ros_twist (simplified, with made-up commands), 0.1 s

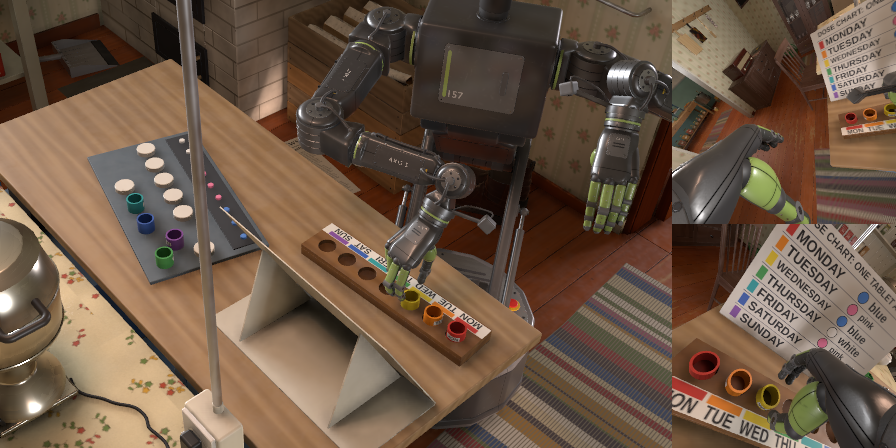R 525 -45 74, 0 0 -100, 83 -56 0, 45, tips 15 17 124, 23 77 125, 7 77 125, -10 41 65, -22 40 59. L 437 246 285, 0 0 -100, -100 0 0, 96, tips 15 12 123, 21 -106 124, 4 -106 125, -13 -107 122, -28 -104 102. Base. Camera 1689 77 1262, -72 -17 -67, -26 96 4

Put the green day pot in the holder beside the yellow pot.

right_twist: {linear: {x: -0.079, y: -0.183, z: 0.014}, angular: {x: 0.01, y: -0.02, z: -0.07}}
right_gripper: {position: 0.045}
right_thumb: {thumb_x: 0.000, thumb_y: 0.000, thumb_z: 0.000}
right_index: {index_x: 0.000, index_y: 0.000, index_z: 0.000}
right_middle: {middle_x: 0.000, middle_y: 0.000, middle_z: 0.000}
right_ring: {ring_x: 0.000, ring_y: 0.000, ring_z: 0.000}
right_little: {little_x: 0.000, little_y: 0.000, little_z: 0.000}
left_twist: {linear: {x: 0.000, y: 0.000, z: 0.000}, angular: {x: 0.00, y: 0.00, z: 0.00}}
left_gripper: {position: 0.096}
left_thumb: {thumb_x: 0.000, thumb_y: 0.000, thumb_z: 0.000}
left_index: {index_x: 0.000, index_y: 0.000, index_z: 0.000}
left_middle: {middle_x: 0.000, middle_y: 0.000, middle_z: 0.000}
left_ring: {ring_x: 0.000, ring_y: 0.000, ring_z: 0.000}
left_little: {little_x: 0.000, little_y: 0.000, little_z: 0.000}
cmd_vel: {linear: {x: 0.000, y: 0.000}, angular: {z: 0.00}}
